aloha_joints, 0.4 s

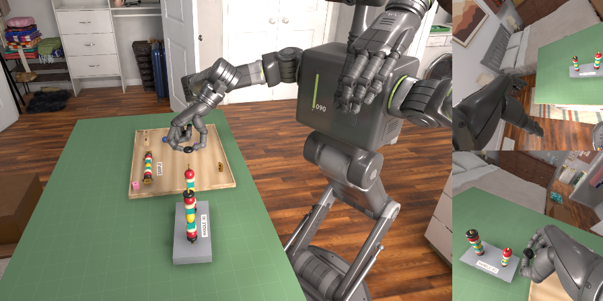R joints 73 40 -58 119 44 -107 100, 490 -154 202, 17 25 -95, 83 -56 0, 11, tips 17 27 107, 18 64 108, 6 44 67, -10 41 60, -21 41 54. L joints 132 53 -76 112 98 -105 60, 363 219 439, 0 0 -100, -100 0 0, 96, tips 15 12 123, 21 -106 124, 4 -106 125, -13 -107 122, -28 -104 102. Torso joints 313. Base. Camera 887 484 643, -55 -66 -51, -77 64 0
[2.301, 0.933, -1.328, 1.956, 1.717, -1.829, 1.045, 1.00, 0.015, 0.012, 0.123, 0.021, -0.106, 0.124, 0.004, -0.106, 0.125, -0.013, -0.107, 0.122, -0.028, -0.104, 0.102, 1.271, 0.690, -1.005, 2.082, 0.772, -1.859, 1.740, 0.12, 0.017, 0.027, 0.107, 0.018, 0.064, 0.108, 0.006, 0.044, 0.067, -0.010, 0.041, 0.060, -0.021, 0.041, 0.054, 0.313, 0.000, 0.000, 0.000]

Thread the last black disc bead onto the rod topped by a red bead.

[2.301, 0.933, -1.328, 1.956, 1.717, -1.828, 1.046, 1.00, 0.015, 0.012, 0.123, 0.021, -0.106, 0.124, 0.004, -0.106, 0.125, -0.013, -0.107, 0.122, -0.028, -0.104, 0.102, 1.288, 0.615, -1.028, 2.020, 0.739, -1.866, 1.747, 0.09, 0.017, 0.029, 0.106, 0.019, 0.059, 0.107, 0.007, 0.044, 0.067, -0.010, 0.042, 0.059, -0.021, 0.041, 0.054, 0.313, 0.000, 0.000, 0.000]
